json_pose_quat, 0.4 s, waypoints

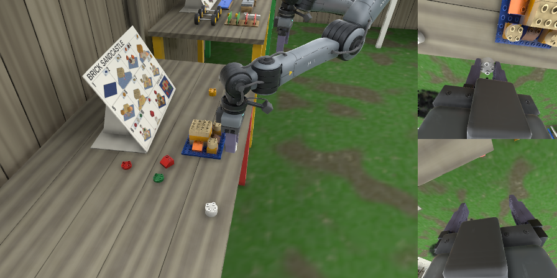R 390 38 140, 0 0 -100, 0 -100 0, 94. L 396 699 83, 0 0 -100, 12 -99 0, 31. Base. Camera 194 1382 660, 29 -73 -62, -93 -37 0
{"right": {"position": [0.390, 0.038, 0.140], "rotation": [0.000, -1.000, 0.000, 0.000], "gripper": 0.094}, "left": {"position": [0.396, 0.699, 0.083], "rotation": [0.000, 0.998, 0.058, 0.000], "gripper": 0.031}, "base": [0.000, 0.000, 0.000]}

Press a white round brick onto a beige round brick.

{"left": {"position": [0.409, 0.681, 0.095], "rotation": [0.001, 0.995, 0.098, 0.000], "gripper": 0.000}}
